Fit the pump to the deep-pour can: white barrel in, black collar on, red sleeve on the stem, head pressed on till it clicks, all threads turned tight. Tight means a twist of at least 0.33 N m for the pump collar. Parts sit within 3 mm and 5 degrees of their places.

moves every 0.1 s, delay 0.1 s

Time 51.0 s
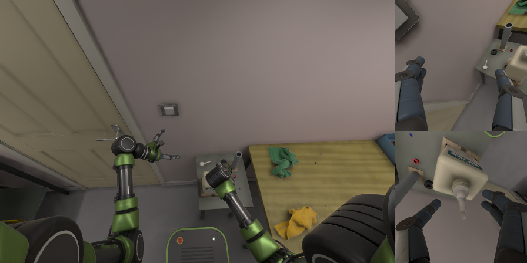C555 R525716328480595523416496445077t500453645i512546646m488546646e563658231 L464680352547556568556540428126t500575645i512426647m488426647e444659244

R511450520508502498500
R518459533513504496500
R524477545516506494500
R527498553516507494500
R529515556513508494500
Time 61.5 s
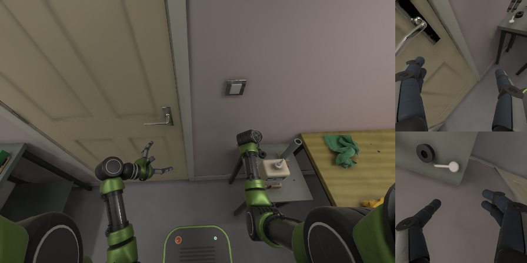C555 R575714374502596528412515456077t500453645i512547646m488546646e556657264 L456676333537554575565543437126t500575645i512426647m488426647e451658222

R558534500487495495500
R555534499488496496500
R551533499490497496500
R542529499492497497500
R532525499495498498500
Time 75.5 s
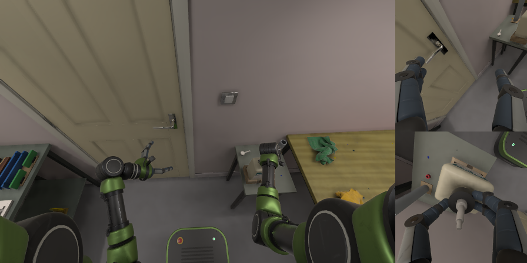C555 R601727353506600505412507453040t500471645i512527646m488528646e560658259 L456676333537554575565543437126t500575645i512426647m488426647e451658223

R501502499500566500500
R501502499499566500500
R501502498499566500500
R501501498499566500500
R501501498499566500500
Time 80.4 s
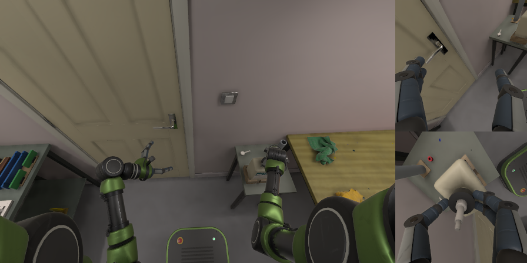C555 R601727353506599508444510418044t500469646i512529647m488530647e559659254 L456676333537554575565543437126t500575645i512426647m488426647e451658222

R500500499500555500500t500516495i500489497m500488497
R500499500500564499500
R500499500500567499500t500515496i500490498m500488498
R500499500500569498500
R500499500500569498500i500489498
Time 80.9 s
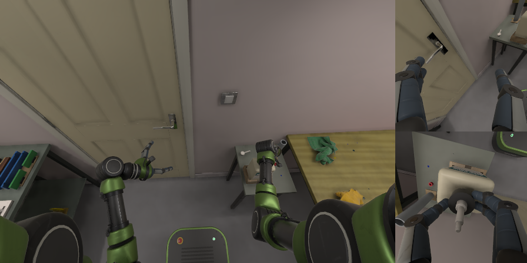C555 R601727352508600502405509472040t500471644i512527646m488529646e560657263 L456676333537554575565543437126t500575645i512426647m488426647e450658222

R501499499500569498500m500488497
R501499499499568499500
R501499499499568500500
R501499499499567500500
R501499499499560500500
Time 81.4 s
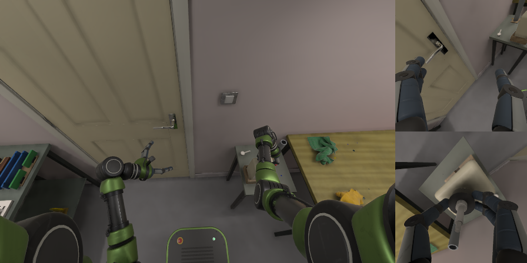C555 R601727352508600494421510561040t500471645i512528646m488529646e565649285 L456676333537554575565543437126t500575645i512426647m488426647e451658222

R501499498498550500500
R501498498499533500500
R500498498499518500500
hold
R500499498
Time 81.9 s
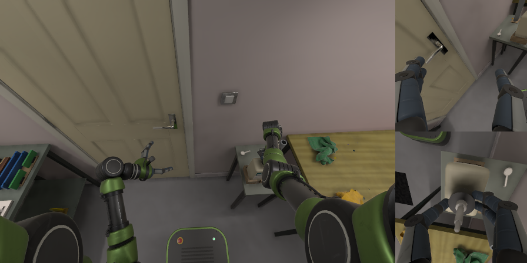C555 R601727352504599490472511596040t500471645i512528646m488529646e572641297 L456676332537554575565543437126t500575645i512426647m488426647e451658221

hold
hold
hold
R500499498500514501500
R500499498500529501500
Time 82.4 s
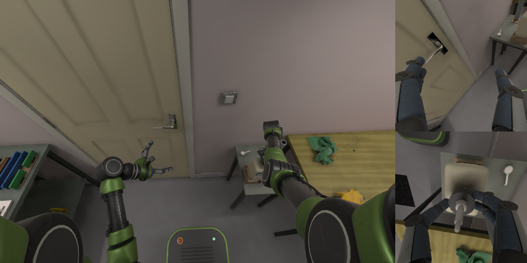C555 R601727352503599490476510596040t500471645i512528646m488529646e572640298 L456676332537554575565543437126t500575645i512426647m488426647e451658221

R500499498500547501500
R500499498500560501500
R500499498499568501500
R500499498499572501500
R500499498500573501500
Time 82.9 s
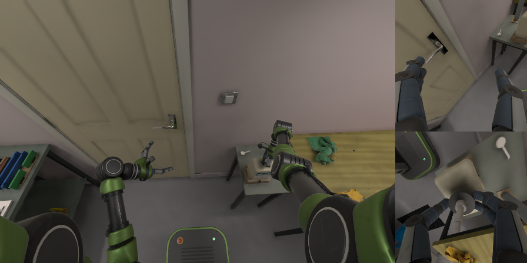C555 R601727352496600491550510586040t500471645i512528646m488529646e581635301 L456676332537554575565543437126t500575645i512426647m488426647e451658221

R500499498500573501500
R500499498500573502500
R499499498501574502500
R499499498501574502500
R499499498501574501500
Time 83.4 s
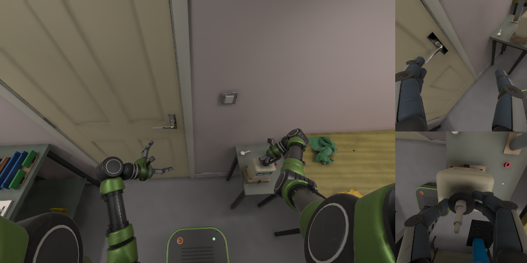C555 R601728352491600499600509504040t500471645i512528646m488529646e580647284 L456676332537554575565543437126t500575645i512426647m488426647e450658222

R499499498501574501500
R498499498502574501500
R498499498502574501500
R498499498502573501500
R498499499502571500500
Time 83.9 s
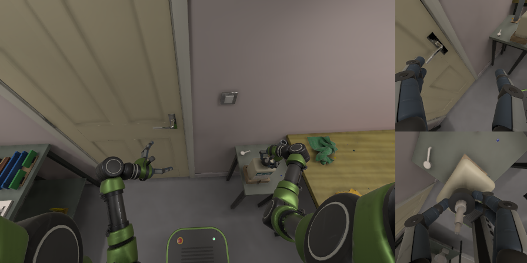C555 R601728353494600506564508424040t500471645i512528646m488529646e571655267 L456676333537554575565543437126t500575645i512426647m488426647e450658222

R498499498502568500500
R498499499503561499500
R498499499503553499500
R498499500503538499500
R498499500502522500500
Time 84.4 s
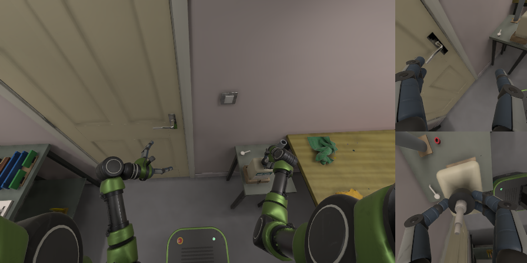C555 R602728352502600508480509402040t500471645i512527646m488529646e560659254 L456676333537554575565543437126t500575645i512426647m488426647e450658222

R499499500502510500500
hold
hold
hold
R500499500500500500500t500509498i500493498m500492498
R500499499t500502500i500498500m500498500
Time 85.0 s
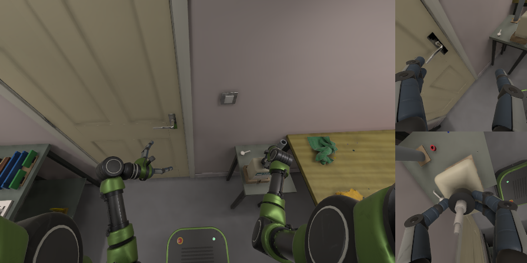C555 R601728353502600509472509405040t500471645i512527646m488529646e560659253 L456676333537554575565543437126t500575645i512426647m488426647e450658222

Rt500499500i500501500m500501500
R500500499500498500500t500498500i500502500m500502500
R500500499500487500500t500497500i500503500m500503500
R500500499500473500500t500495500i500507500m500505500
R500500499500457500500t500494500
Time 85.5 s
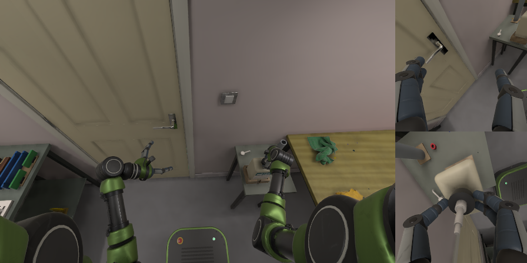C555 R601728352502600509478509403046t500468645i512531647m488532646e560659253 L456676333537554575565543437126t500575645i512426647m488426647e451658222

R501499500501445501500t500496500
R501498500501436501500
R501498501502431501500
R500498502502429501500
R500498502501428501500
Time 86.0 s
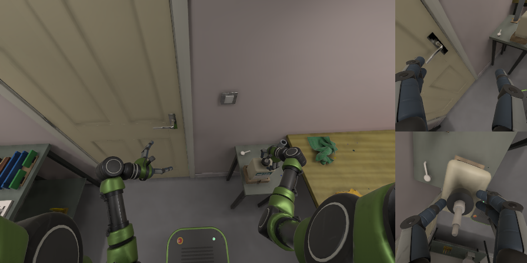C555 R601728352495600506554508416055t500463645i512536647m488535646e566657261 L456676333537554575565543437126t500575645i512426647m488426647e450658222

R500498501501428501500
R500497500500428501500
R499498500500428501500
R498497500499428501500
R498498499499428501500
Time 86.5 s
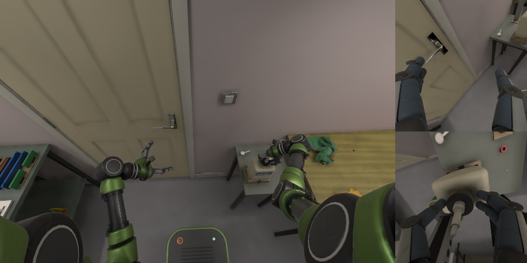C555 R601728353491600500600509499055t500463645i512536647m488535646e579648281 L456676333537554575565543437126t500575645i512426647m488426647e450658222

R498497499499428500500
R498498499499428500500
R497497499499427500500
R497497498499427500500
R497498498499428500500
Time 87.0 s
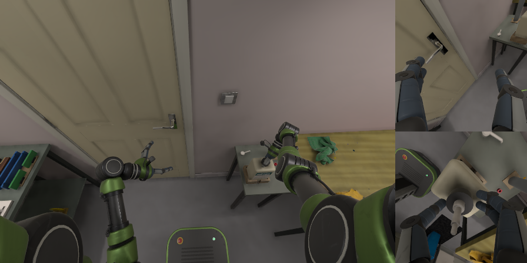C555 R601728352496600492546509589055t500463645i512536647m488535646e581635302 L456676332537554575565543437126t500575645i512426647m488426647e450658221

R497498498499428500500
R498498498500428500500
R498498497500428500500
R499499497500428499500
R499499497500428499500
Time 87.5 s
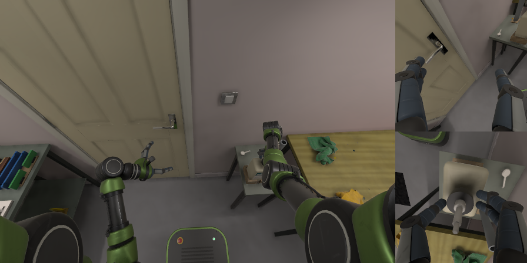C555 R601728352504600493450508586055t500463645i512536647m488535646e569644293 L456676332537554575565543437126t500575645i512426647m488426647e451658222

R500499497499428499500
R500498497500428499500
R500498497500428499500
R500498497501428499500
R501499497501428499500
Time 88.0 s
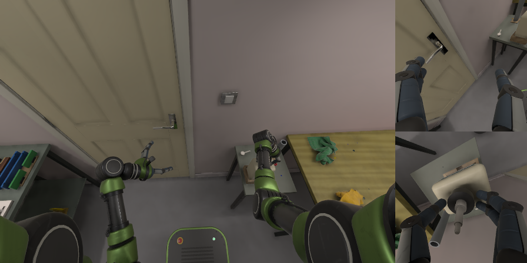C555 R601728352508600499400508505055t500463645i512536647m488535646e561655271 L456676333537554575565543437126t500575645i512426647m488426647e451658222

R501499498501430499500
R501499498501433499500
R501499499502439500500
R501499500502446500500
R502498500502459500500
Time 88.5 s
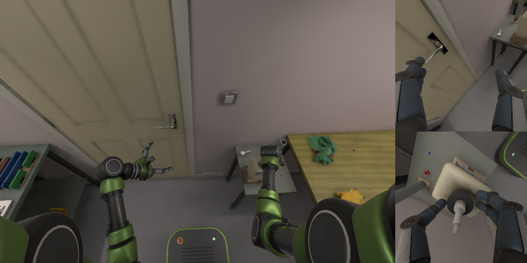C555 R601728352505600506435507425055t500463645i512536647m488535646e559659255 L456676333537554575565543437126t500575645i512426647m488426647e451658222

R502498500502475499500
hold
hold
hold
hold
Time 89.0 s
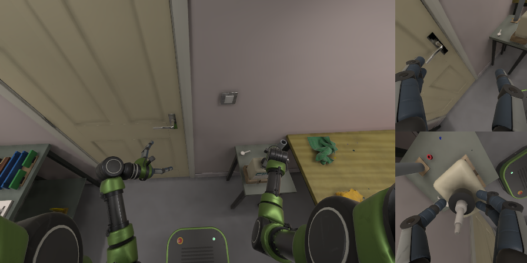C555 R602728352504600508453509412055t500463645i512536647m488535646e559659253 L456676333537554575565543437126t500575645i512426647m488426647e451658222

R499499499t500504500i500496500m500496500
R499499500501500500500i500495500m500495500
Rt500504500i500495500
Rt500504500i500495500m500495500
R499499499t500504500i500495500m500495500
R499499499500502500500t500504500i500495500m500500501
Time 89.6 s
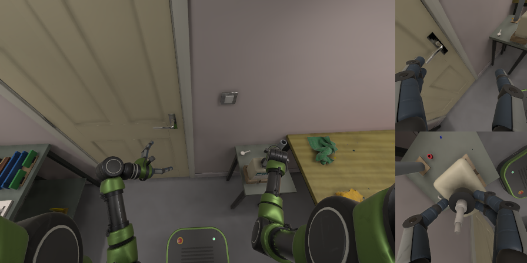C555 R601728353504599509453510413044t500469645i512530647m488530647e559659253 L456676333537554575565543437126t500575645i512426647m488426647e450658222

R499499499500514500500t500504501i500501500m500501500
R500500499499527500500t500506499i500495499m500494499
R500500499499542500500t500518494i500485496m500484496
R500500499500553499500t500529488i500475492m500476492
R500499499500562499500t500531486i500475491m500476492
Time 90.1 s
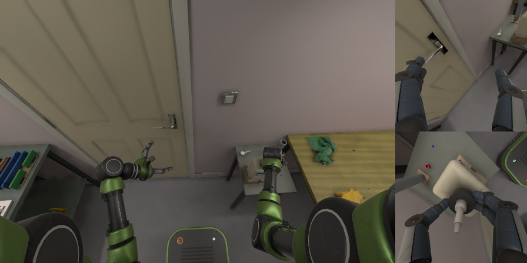C555 R601728352506600505424508436039t500471645i512528646m488527646e559658256 L456676333537554575565543437126t500575645i512426647m488426647e450658222

R500499499500568498500t500532486i500474491m500475492
R500499499500571498500
R500499499500572498500t500531487
R500499499500572498500
R500499498499572499500
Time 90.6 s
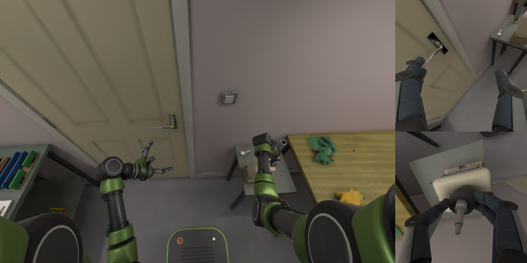C555 R601728352509600498404509526038t500472644i512527646m488527646e562653276 L456676333537554575565543437126t500575645i512426647m488426647e451658222

R500499498499572499500
R500499498499572499500
R500498498498572499500
R500498498498572500500
R500498498498572500500
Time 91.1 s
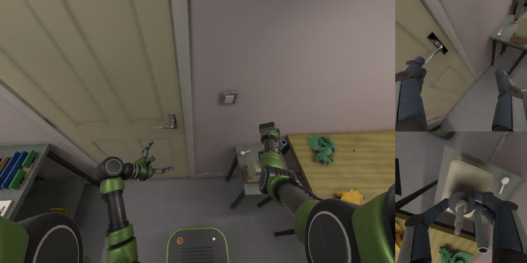C555 R601728352503600491469509595038t500472644i512527646m488527646e571641297 L456676333537554575565543437126t500575645i512426647m488426647e451658222

R500498498499572500500
R500498498499572500500
R500498498499573501500
R499499498499573501500
R499499498499573501500
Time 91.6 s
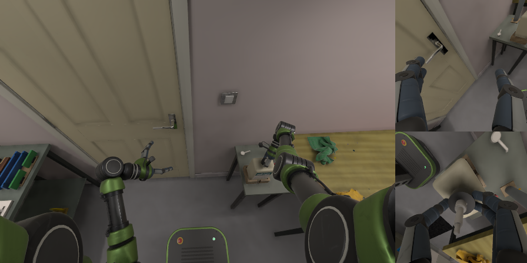C555 R601728352495600492555509583038t500472644i512527646m488527646e581635301 L456676332537554575565543437126t500575645i512426647m488426647e450658222

R499499498499572501500
R499499498499572501500
R499499498500572501500
R499499499500572501500
R499499499501573501500
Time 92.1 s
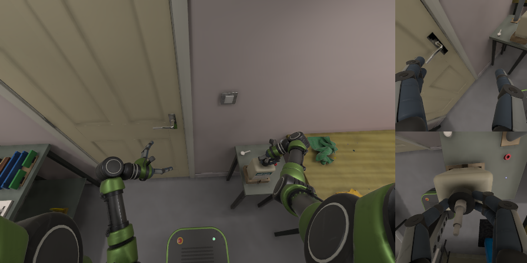C555 R601728352491600500599509489038t500472644i512527646m488527646e579649280 L456676332537554575565543437126t500575645i512426647m488426647e450658222

R499499499501573501500
R499499499501573501500
R499499499501573501500
R499499499502570500500
R499499498502568499500
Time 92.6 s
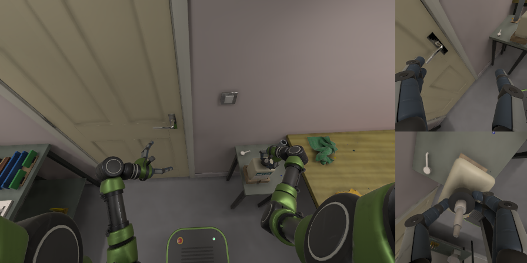C555 R601729352495600507544509411038t500472644i512527646m488527646e566657261 L456676333537554575565543437126t500575645i512426647m488426647e450658222

R499499499502562499500
R500499499502555499500
R500498499502543498500
R500498499502526498500
hold
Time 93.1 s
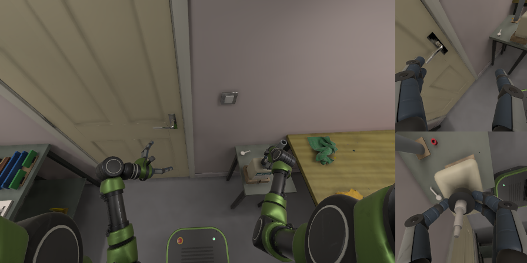C555 R601729352501600509478509403038t500472644i512527646m488527646e561659254 L456676333537554575565543437126t500575645i512426647m488426647e451658222

hold
hold
hold
R500499499500500500500t500526490i500479494m500480494
Rt500510497i500492498m500492498
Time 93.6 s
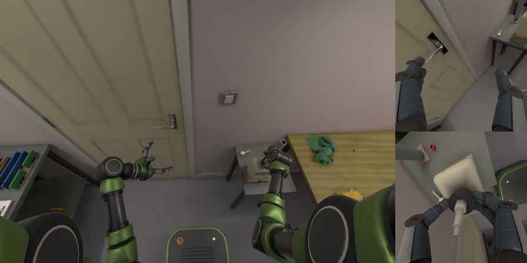C555 R601729352502600509472509404038t500472644i512527646m488527646e560659253 L456676333537554575565543437126t500575645i512426647m488426647e451658222

R499500499t500499500i500501500m500501500
Rt500498500i500502500m500502500
Rt500497500i500503500m500503500
R500500499500498500500t500497500i500504500m500504500
R500500499500487500500t500494500i500506500m500506500
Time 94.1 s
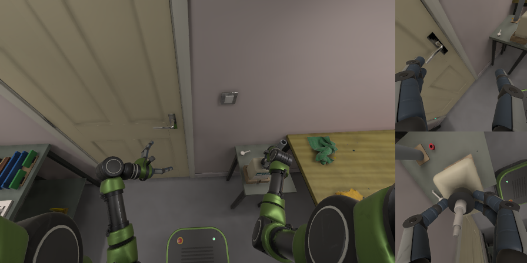C555 R601729352502600509472509404045t500468645i512531646m488530646e560659253 L456676333537554575565543437126t500575645i512426647m488426647e450658222

R500500499500473500500t500495501
R500499499500457500500
R500499499501446501500
R501498500501437501500
R501498501502432501500
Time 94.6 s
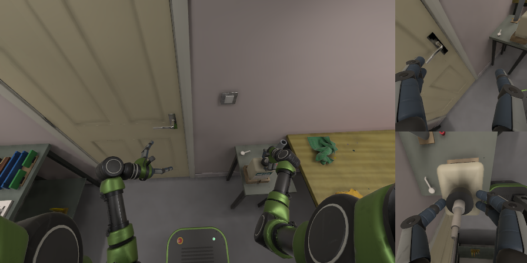C555 R601729352497600507527508404056t500463645i512536646m488535646e564658258 L456676333537554575565543437126t500575645i512426647m488426647e451658222

R501498501502428501500
R500498501501427501500
R500498500501426501500
R500498500500427501500
R499497499500433501500
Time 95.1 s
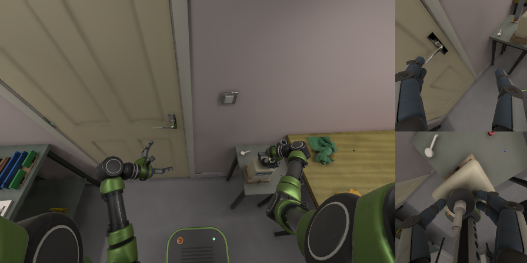C555 R601729352492600502595509471056t500463645i512536646m488535646e577651276 L456676333537554575565543437126t500575645i512426647m488426647e450658222

R499497499500442501500
R498497498499459501500
R499498498
R499498499499490500500
hold
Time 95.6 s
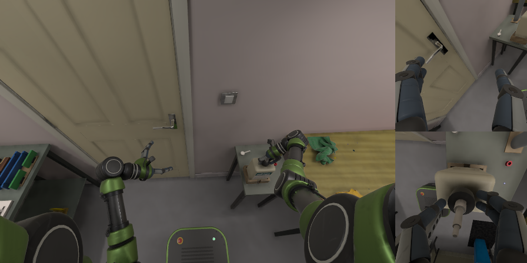C555 R601729352491600497597510524056t500463645i512536646m488535646e582644288 L456676332537554575565543437126t500575645i512426647m488426647e450658222

hold
hold
R499498500501500500500t500505500i500495500m500495500
R499497500501500501500
Rt500505500
R499498499t500505500i500495500m500495500
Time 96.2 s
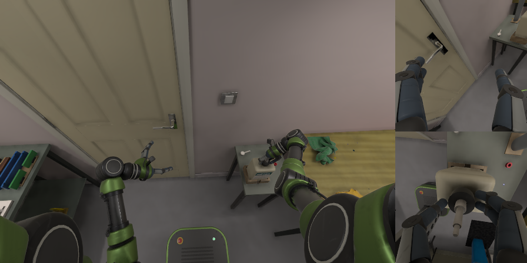C555 R601728352490599497596510526048t500467646i512532646m488532646e582643289 L456676333537554575565543437126t500575645i512426647m488426647e450658222

Rt500505500i500495500
R499499499501503500500t500505500m500496500
R499499499501514500500t500506498i500496499m500496499
R499500499500528500500t500518494i500487497m500486497
R499500499500545500500t500529488i500478493m500477493
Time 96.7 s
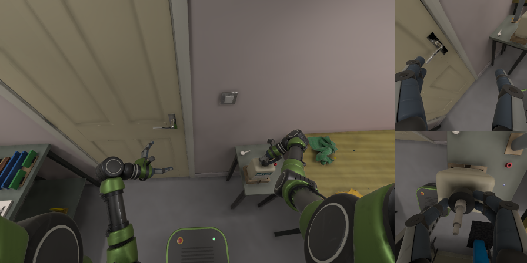C555 R601728352490599498598510518041t500471645i512529646m488529646e581645286 L456676332537554575565543437126t500575645i512426647m488426647e450658222

R499499499500557500500t500531487i500475492m500474492
R499499499501558500500t500531486i500475492m500474491
R499498499501551501500t500531487
R499498499501534501500m500474491
hold
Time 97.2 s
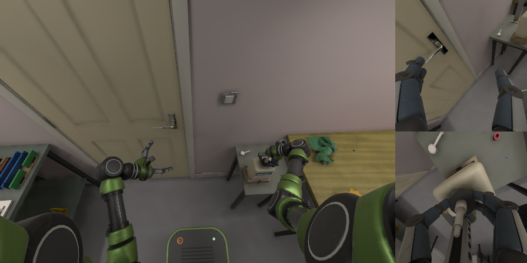C555 R601729353492600504589509456038t500473644i512528646m488528646e575653273 L456676333537554575565543437126t500575645i512426647m488426647e450658222

R499498499501507501500
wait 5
R499497498
hold
hold
hold
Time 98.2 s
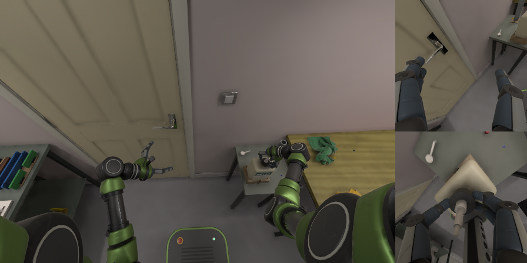C555 R601729352492600506581510442038t500473644i512528646m488528646e572654269 L456676332537554575565543437126t500575645i512426647m488426647e450658222

R499497498501512501500
R499497498501524501500
R498497498501533500500
R498497498501535500500
R498497498501526501500
R498497498501516501500
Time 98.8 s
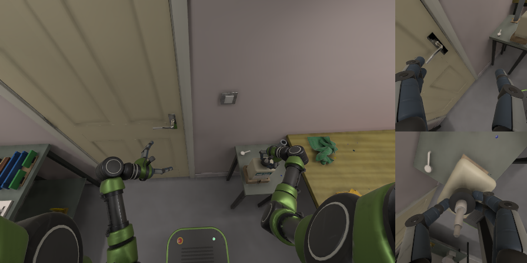C555 R601729352495600508558509419039t500473644i512528646m488528646e567657262 L456676332537554575565543437126t500575645i512426647m488426647e450658222

hold
hold
hold
hold
R498497498501507501500
R498497498501512501500
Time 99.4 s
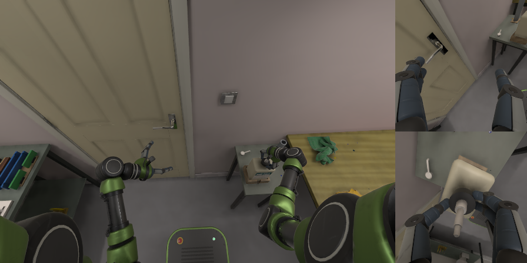C555 R601729352495600509552510415039t500473644i512528646m488528646e566657261 L456676332537554575565543437126t500575645i512426647m488426647e450658222

R498497498501516501500
R498497499500517500500
R498497499500514501500
hold
hold
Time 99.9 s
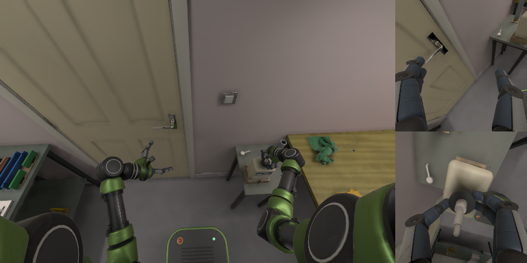C555 R601729352497600509539510408039t500472644i512528646m488528646e565658259 L456676332537554575565543437126t500575645i512426647m488426647e450658222

R500497499501504500500
hold
hold
hold
hold
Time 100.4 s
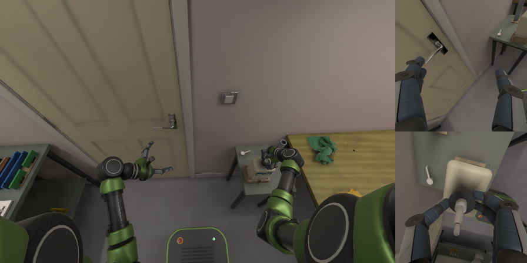C555 R601729353497600509537509408039t500472645i512528646m488528646e565658259 L456676333537554575565543437126t500575645i512426647m488426647e450658222

Rt500530488i500473491
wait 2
R500497498501502500500t500516495i500486496m500486496
R500497498500500500500t500501500i500500501m500500501
Rt500499500i500501500m500501500
Rt500498500i500503500m500503500
Rt500497499i500503499m500503499
R500498499t500495500i500505500m500506500
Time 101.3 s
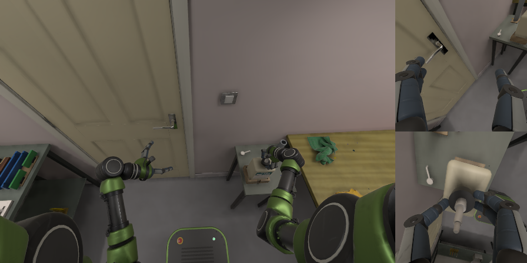C555 R601728353497600509537509408046t500469645i512531646m488531646e565658259 L456676333537554575565543437126t500575645i512426647m488426647e451658222

R500492499t500494500
R502483500501501499500
R510474504506506496500
R520469508512512492500
R533470514515519490500t500500501
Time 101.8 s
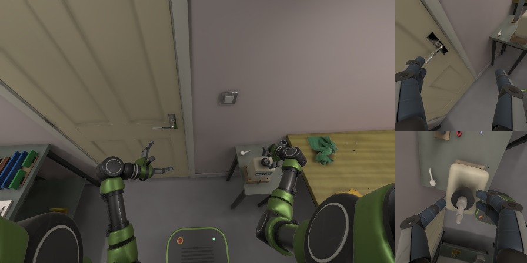C555 R604721354501599514533513406056t500463645i512535647m488535646e564658257 L456676333537554575565543437126t500575645i512426647m488426647e450658222

R543475519516524491500
R550479523513528495500
R554482525509531500500
R555485526505532505500
R555488527502532508500
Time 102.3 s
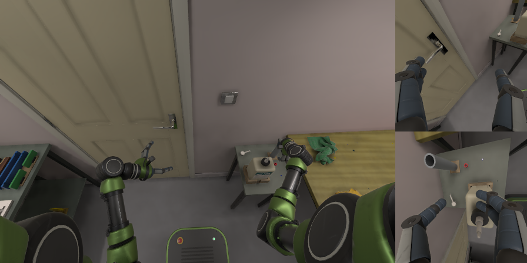C555 R623713364514596526497527404056t500463646i512535647m488535646e567657261 L456676333537554575565543437126t500575645i512426647m488426647e450658222

R553494526496529512500
R550501524491526515500
R539511519487521517500
R527519513486516516500
R515519507488510513500
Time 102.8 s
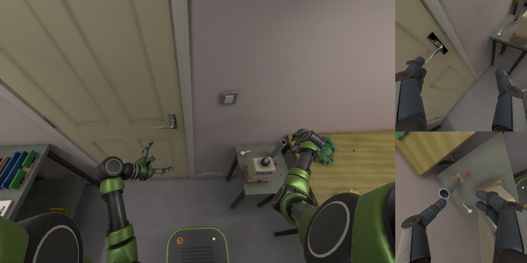C555 R640714372503599513462514408055t500463646i512535647m488535646e580650277 L456676333537554575565543437126t500575645i512426647m488426647e450658222

R506514502491506509500
R501507499
hold
hold
hold
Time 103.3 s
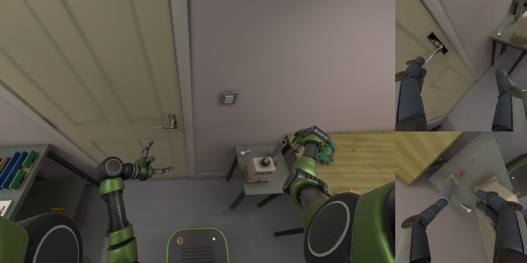C555 R643719373494600503455500411055t500463646i512535647m488535646e588641288 L456676332537554575565543437126t500575645i512426647m488426647e450658222

hold
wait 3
R498500499
hold
hold
hold
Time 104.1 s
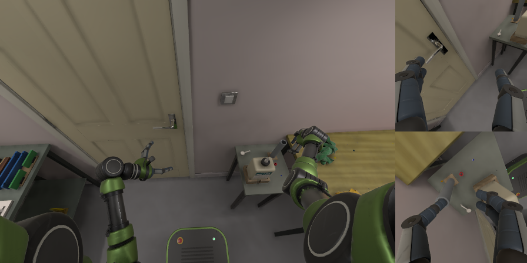C555 R642720373494600503455500411055t500463646i512535647m488535646e588641288 L456676333537554575565543437126t500575645i512426647m488426647e450658222

hold
R499500499 L499501499
R499503499e501504501 L499504499e500505501
R499509499e501510501 L499510499e500511501
R499516499e501518501 L499517498e500519501
R499523499e501523501 L499524499e500524501
R499529499e501525502 L499530499e500527500
